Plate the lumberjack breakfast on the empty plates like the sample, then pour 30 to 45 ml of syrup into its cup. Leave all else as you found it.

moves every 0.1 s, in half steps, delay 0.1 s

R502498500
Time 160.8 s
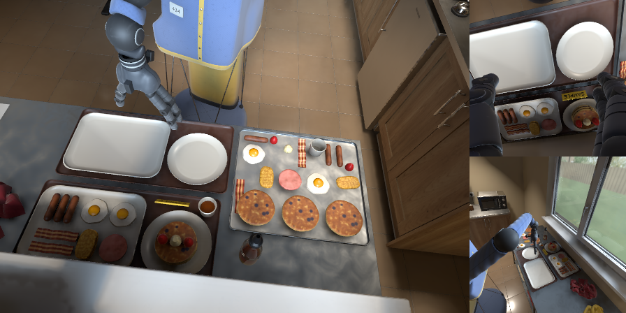C559 R448673389500600500593500464153t500408677i515590678m485590678e373569470

R502496500
R504490501e501494496
R503480503e501484496
R503470503e499476496
R502464502e499470496
R502456500e501462496
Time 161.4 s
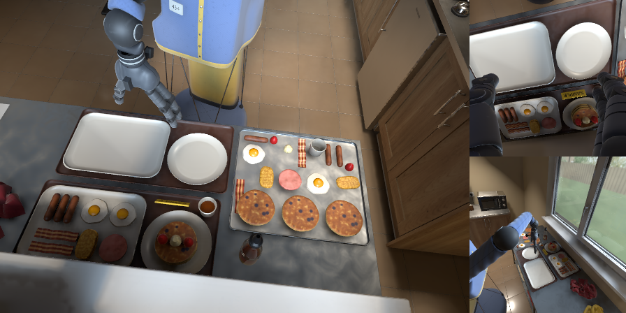C559 R448670389500600500593500464153t500408677i515590678m485590678e373566470

R504450501e502458498
R504444501e502456500
R502448500e502458498
R502452500e500460498
R502460502e499464496
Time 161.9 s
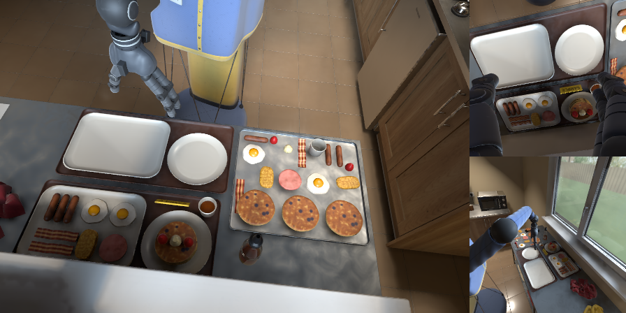C559 R448657389500600500593500463153t500408677i515590678m485590678e374554470

R503460503e499464496
R504456501e501462496
R504456501e501460496
R504456501e501460496
R502456502e499462496
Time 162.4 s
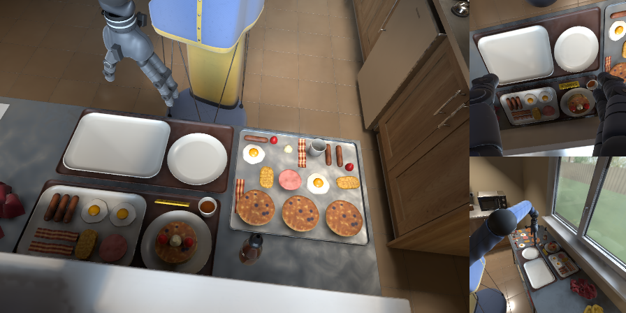C559 R448646389500600500593500464153t500408677i515590678m485590678e374543470

R502458502e499464496
R502458500e499464496
R504454501e501460496
R504456501e501460496
R503454503e501460496
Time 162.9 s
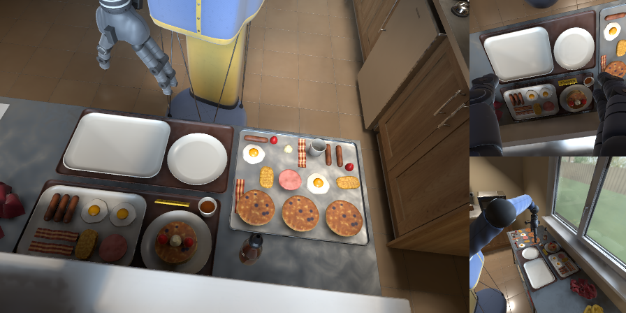C559 R448635389500600500593500463153t500408677i515590678m485590678e374532470

R503456503e499462496
R504454501e499460496
R502456500e501460496
R502454500e501460496
R503456503e501460496
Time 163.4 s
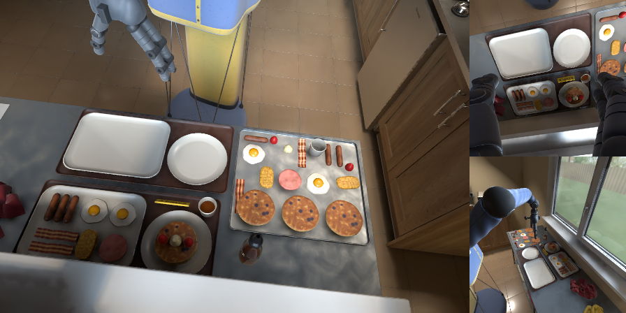C559 R448624389500600500593500464153t500408677i515590678m485590678e374521470

R503458503e499462496
R504456501e501462496
R504456501e501462496
R504454501e501460496
R503454503e499460496
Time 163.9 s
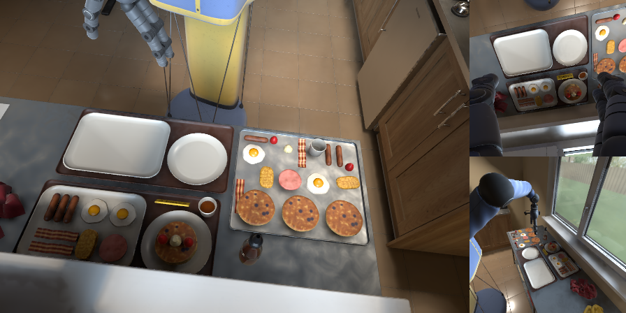C559 R448613389500600500593500464153t500408677i515590678m485590678e374510470

R503456503e499460496
R504460501e499462494
R502468500e498466491
R502476500e497476493
R503486503
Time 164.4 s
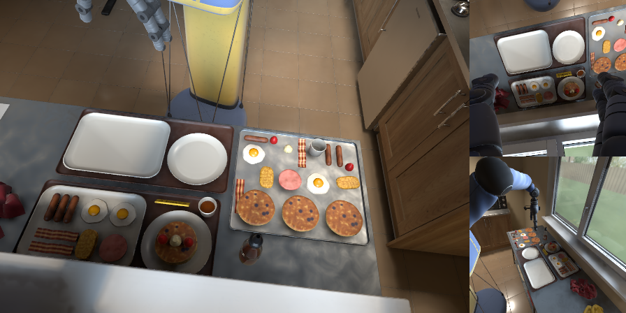C559 R448602389500600500593500464153t500408677i515590678m485590678e373499470

hold
hold
hold
R504496501
hold
B500502501
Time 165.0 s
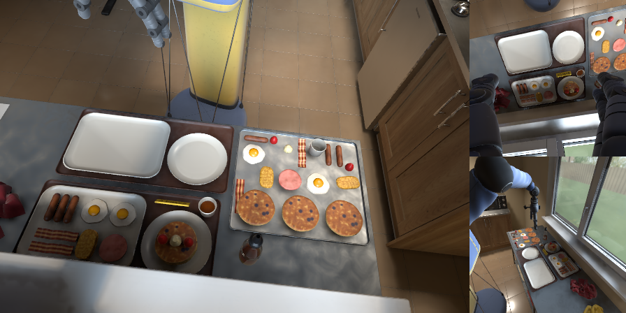C559 R448601389500600500593500464153t500408677i515590678m485590678e373497470

B501508505
B503518511
B504530517
B506540523
B507550530
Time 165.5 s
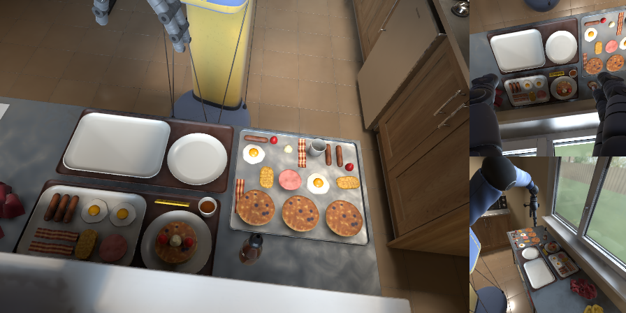C559 R462601383501600500594499467153t500408677i515590678m485590678e383497463

B507557534
B507562537
B508566539
B508568540
B508568541
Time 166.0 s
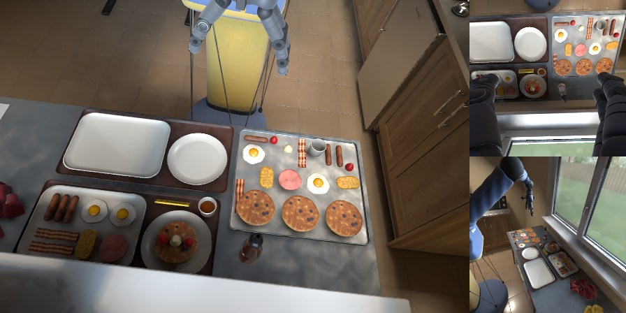C559 R514601367500600500598500480153t500408677i515590678m485590678e422497438

B508566540
B508561537
B507555532
B506548528
B505538523
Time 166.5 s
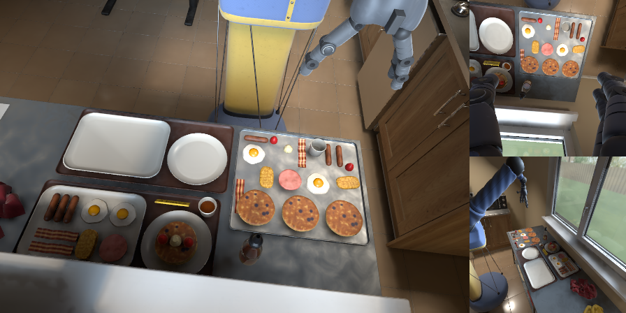C559 R568601359500600500600500493153t500408677i515590678m485590678e468497416

B504527517
B503516509
hold
hold
hold
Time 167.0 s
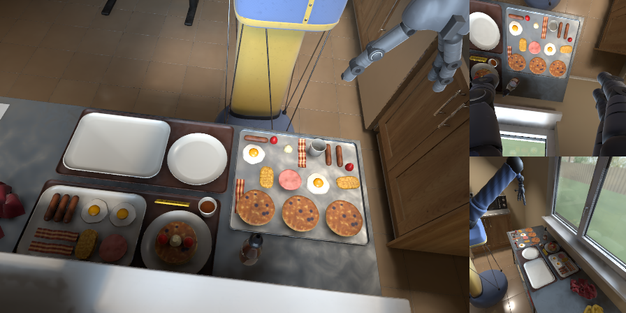C559 R585601357500600500600500497153t500408677i515590678m485590678e487497409

hold
hold
hold
hold
hold
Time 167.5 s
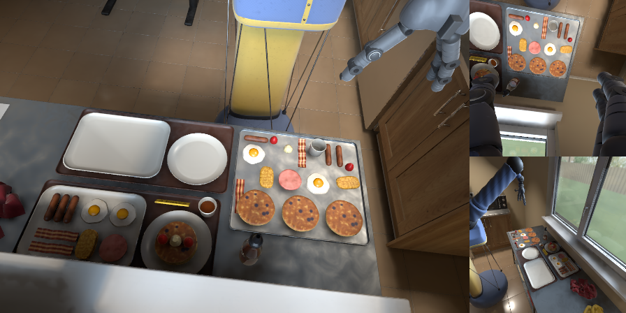C559 R585601358500600500600500497153t500408677i515590678m485590678e487497409

hold
hold
R498528516
R493558529500502500500
R487580538
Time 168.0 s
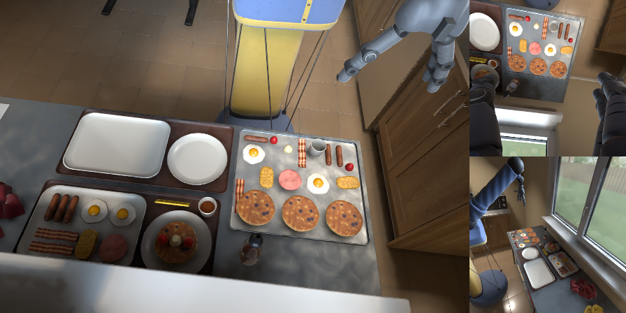C559 R583605359500600500600500497153t500408677i515590678m485590678e486498408

R484584542500502500500e470540470
R485586546500504500500e471540473
R487586546e474544471
R488586544500504498500e475550467
R486584542500504498500e477550468
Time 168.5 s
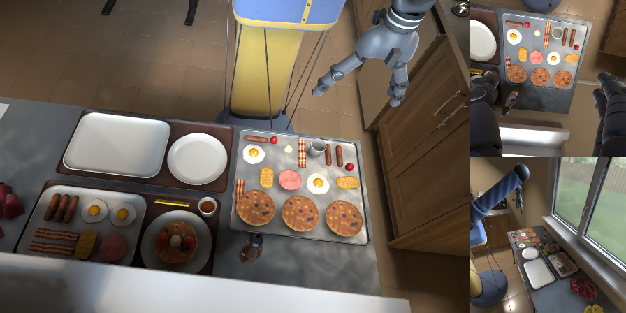C559 R579628370500600500600500494153t500408677i515590678m485590678e479508401

R486588544500504500500e482552469
R486588544500504500500e486552470
R486586544e486552470
R486584542500502498500e488552471
R487576538500502498500
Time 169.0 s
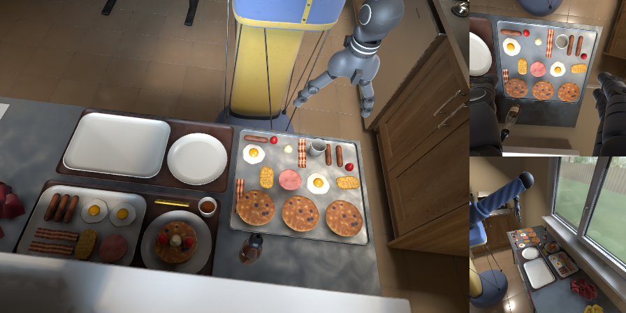C559 R575651380501600500600499491153t500408677i515590678m485590678e475521393

R491560531500502500500
R495534521
R500510508
R502498502
hold
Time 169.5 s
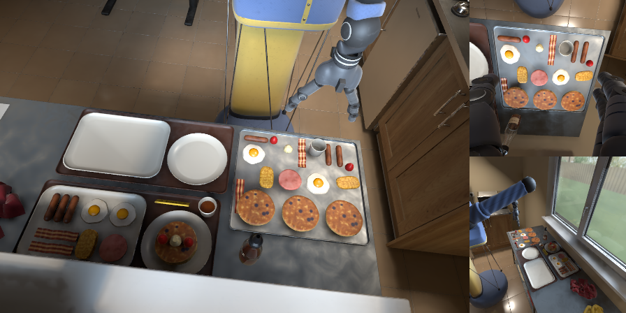C559 R573662385501600500599499489153t500408677i515590678m485590678e475529389

hold
hold
R503496503
R505496503
hold
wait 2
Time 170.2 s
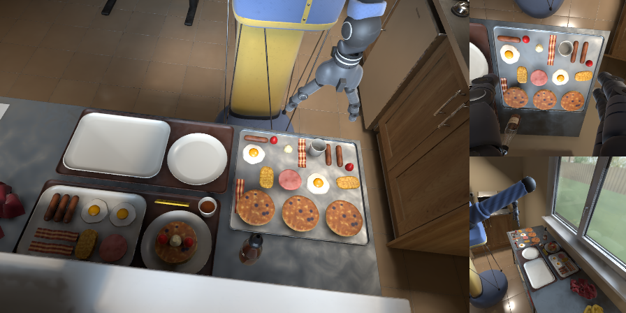C559 R573662386501600500599499490153t500408677i515590678m485590678e475529389

R500498475500496500500t500508500i500492500m500492500
R498498444500490500500t500512500i500488500m500488500e496504499
R499498414500486500500t500511500i500489500m500489500e500504498
R499498399500482500500t500501500i500501500m500501500e505506497
R498498393498478500500t500507502i500495501m500495501e510508494
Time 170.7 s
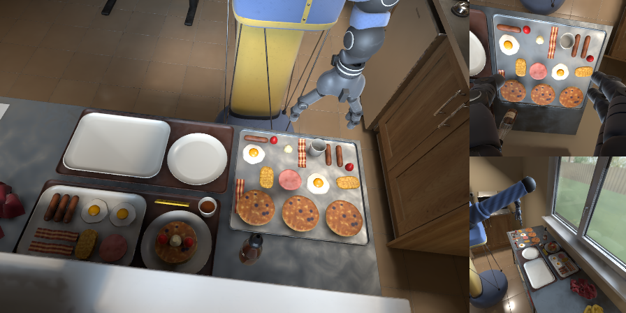C559 R573662375501600500600499496137t500419677i515579679m485579679e475529389

R498498391498476500500t500500499i500497499m500497499e516508491
R498504393498476500500t500502499i500497499m500497499e525512489
R498518395498474502500t500503500i500499500m500498500e532520485
R499540405498474502500t500514502i500491502m500491502e534532479
R498562418498474500500t500500499i500501500m500501500e537544474
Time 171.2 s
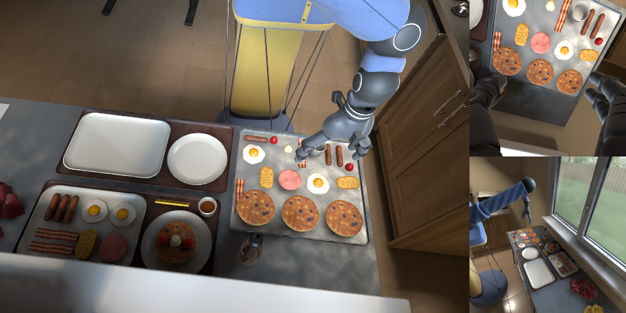C559 R572664346501600501598498518132t500422677i515576678m485576678e480531386

R498584436498474500500i500502499m500503499e533556471
R499596452496474499500e531562470
R501604469496474499500i500502499e530568470
R503606480496476499500t500499500e525576471
R503604488498478500500e509596469
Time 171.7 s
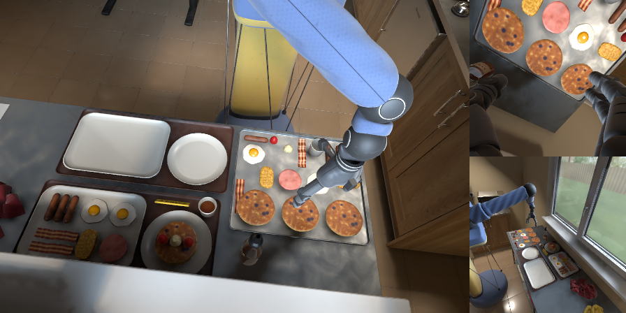C559 R571686329501600502591498541131t500423676i515576678m485576678e489545379

R503602495498480500500e504598472
R500584500498486500500e506574481
R502560502498490500500e503560486
R503528503e500540492
Re499522496
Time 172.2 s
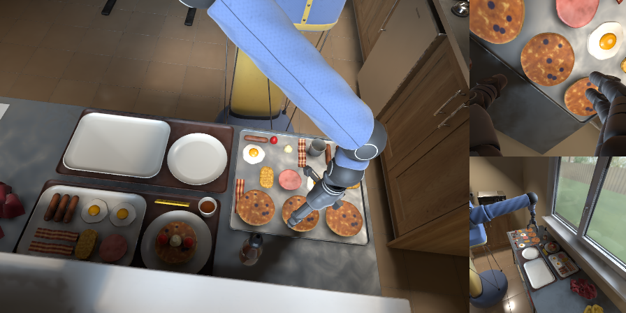C559 R571710327501600502584498554132t500422676i515576678m485576678e491564374

hold
hold
R495516511
R489536520
R489554522
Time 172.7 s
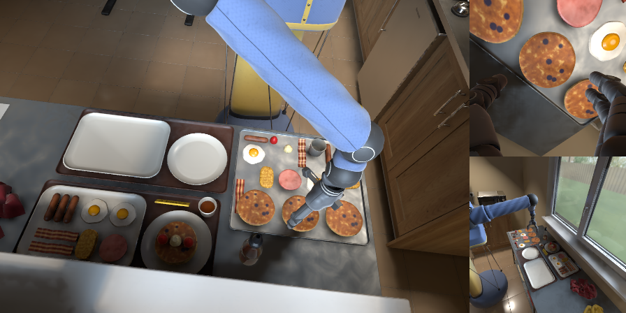C559 R570712328501600501584498555132t500422676i515576678m485577678e490566373

R494558517
R498552510
R501538504e509526496
R502520502e509512498
Re502512498
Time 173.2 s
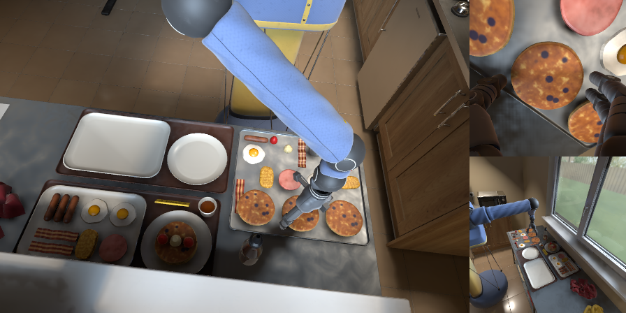C559 R568726331501600501584498555132t500422676i515576678m485577678e489576372

hold
hold
hold
R502502502
R502506502
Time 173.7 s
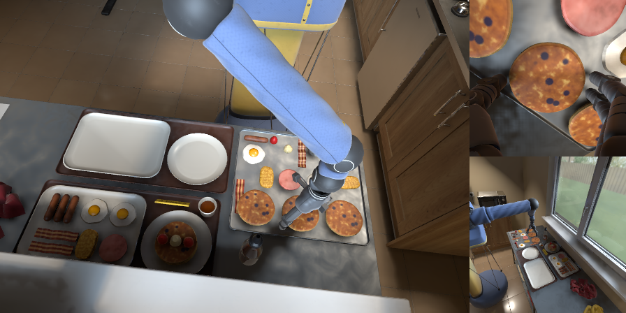C559 R568727331501600501584498555132t500422676i515576678m485577678e489576372

R502506502
R502506500
R502506500
R502508502
R502498502
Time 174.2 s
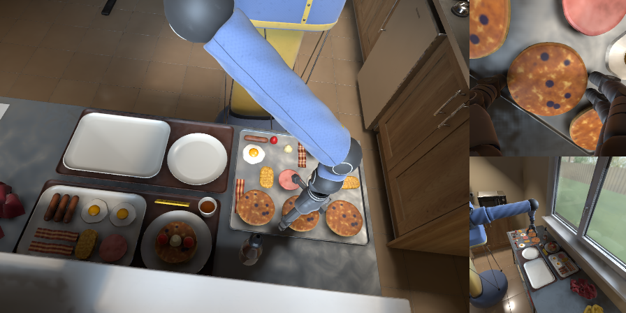C559 R568729331501600501584498555132t500422676i515576678m485577678e490578372

hold
hold
hold
hold
hold
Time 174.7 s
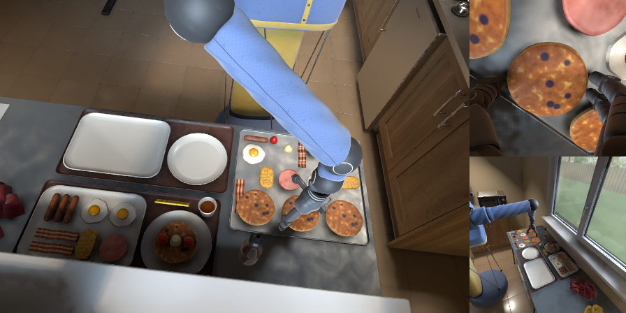C559 R568729331501600501584498555132t500422676i515576678m485577678e490578372

Rt500504500i500496500m500496500
Rt500506500i500495500m500495500
R503496503t500502500i500499500m500499500
Rt500505501i500497501m500497501
Rt500508501i500494501m500495501
Rt500510501i500492501m500493501
Rm500494501
Rt500506501i500495500m500496500
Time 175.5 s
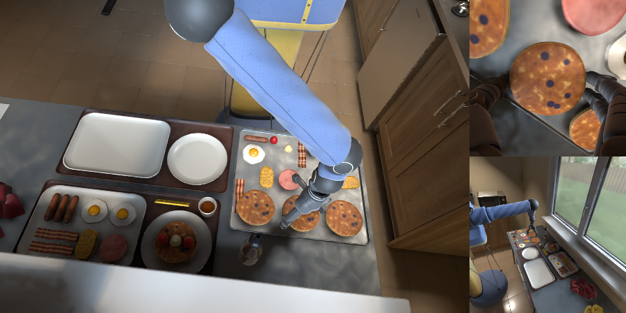C559 R568729331501600501584498555116t500431677i515569679m485569679e490578372

Rt500505501m500496500
R502498502t500507500i500495500m500495500
R502496502500500500500t500508500i500494500m500495500
R502490502t500508500i500494500m500495500
R502484502t500507500i500494500m500494500
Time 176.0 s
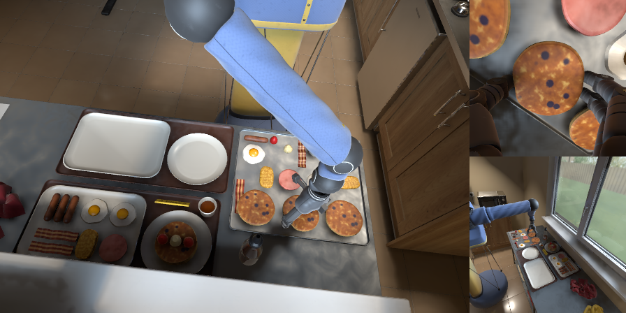C559 R568729331501600501584499555104t500437677i515563679m485563679e490578372

R502480500t500506500i500494500m500494500
R502480500t500506500i500494500m500494500
R502484502t500506500i500494500m500494500
R502490502t500507500i500494500m500494500
Rt500507500i500494500m500494500
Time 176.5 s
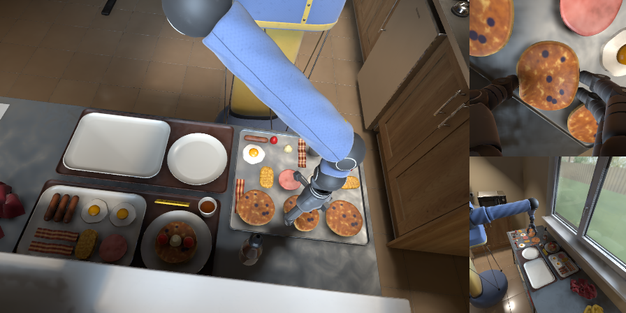C559 R568725331501600501584498555092t500443677i515557678m485558679e489575372

Rt500507499i500494499m500494499
R502500502t500508499i500492500m500492499
R502502502t500508499i500492500m500492499
Rt500509499i500491500m500491500
Rt500509499i500491499m500491499
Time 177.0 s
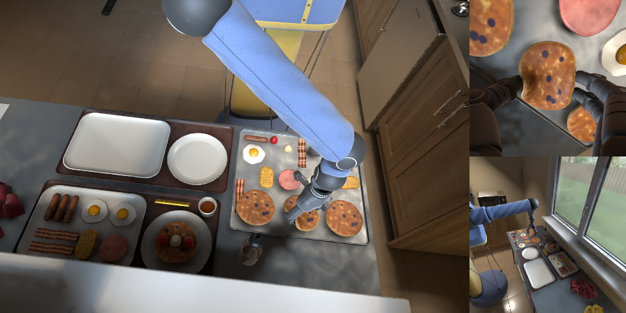C559 R569725331501600501584498555077t500451676i515550678m485551678e489575372

Rt500508499i500491499m500491499
Rt500508499i500491499m500492499
R502486502t500508499i500492500m500493500
R502470502t500508500i500492500m500494500
R502448500t500507500i500493500m500494500
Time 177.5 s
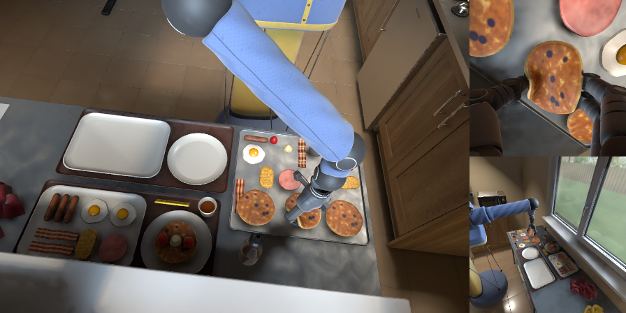C559 R568724331501600501584498555057t500460675i515540677m485540677e489575372

R502436500t500507500i500493500m500494500e494460507
R502450500t500507499i500493499m500494500
Rt500507499i500493499m500494500
Rt500505499
Rt500503500i500496500
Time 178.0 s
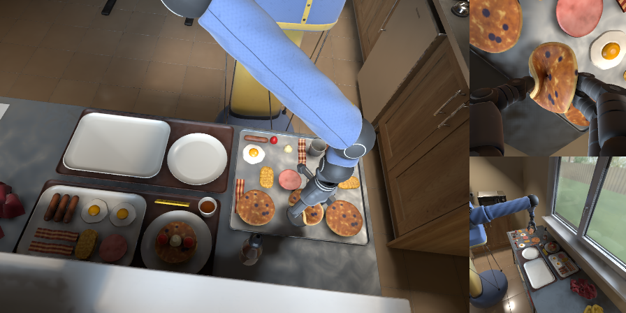C559 R568713331501600501584499555042t500468675i515532677m485532677e487567374

Rt500501500i500498500
Rm500499500
Rt500500501i500499500
R501496504m500500501
hold
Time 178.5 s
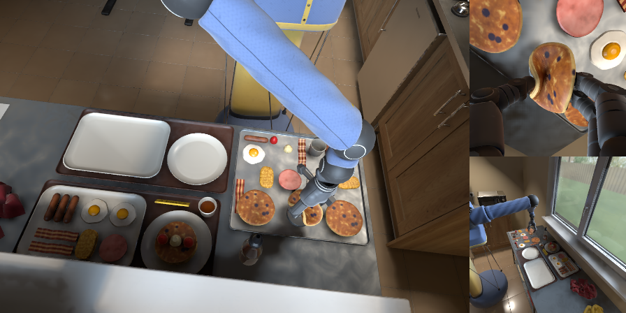C559 R568714331501600501584498555041t500468676i515531678m485531677e487567374

Ri500499500
hold
hold
R478486515
R450476530t500501499
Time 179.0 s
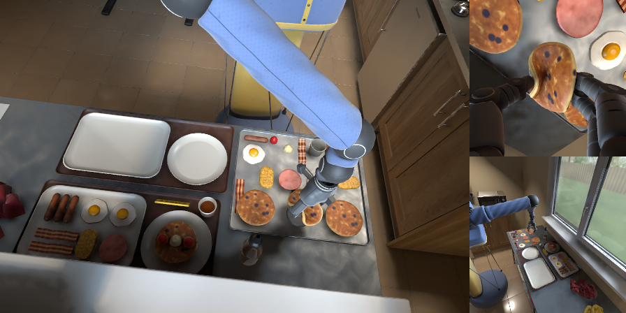C559 R568714331501600501584498555043t500467677i515532678m485532678e487567374

R425476542e424474517
R415484550e419478520
R410490553e413486523
R410494553e408496526
R410496551e395520529
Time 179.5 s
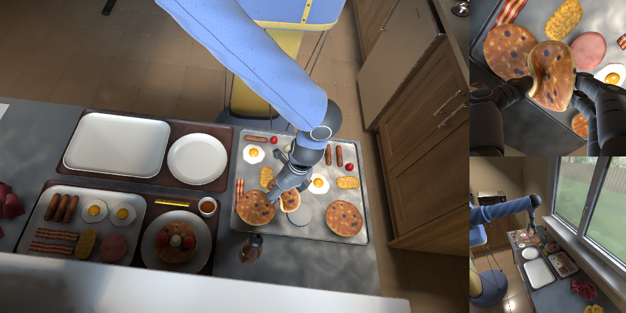C559 R549710342501600500584499555044t500466677i515532678m485532678e467561379

R408498553e390528534
R407498555e399514538
R407496555e397518544
R410496553e397530548
R410498553
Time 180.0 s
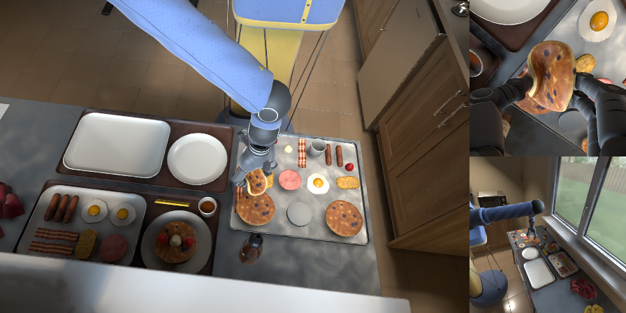C559 R524710355502600500584499555044t500466677i515532678m485532678e439564389

R408498553
R410498553
R410500553e420502562
R410500551e417508567
R413502550e406542577
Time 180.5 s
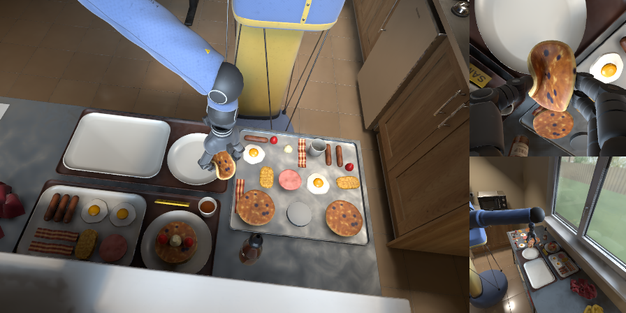C559 R500710369502600501584498555044t500466677i515532678m485532678e414567404

R419508549e403574582
R436516539e427564567
R457516525
R483510512
hold
